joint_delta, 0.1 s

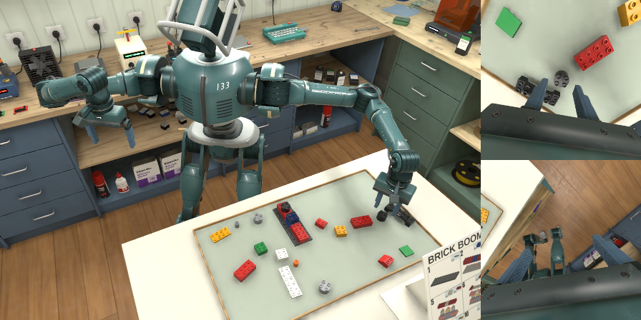R joints 98 57 -64 120 -68 115 -111, 345 -234 286, 0 0 -100, 0 -100 0, 110. L joints 114 106 -116 90 -97 87 -42, 274 625 62, 0 0 -100, -46 -89 0, 46. Torso joints 380. Base. Camera 1065 306 958, -71 -15 -68, -18 98 -2

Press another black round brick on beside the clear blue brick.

L499501500504498499504500
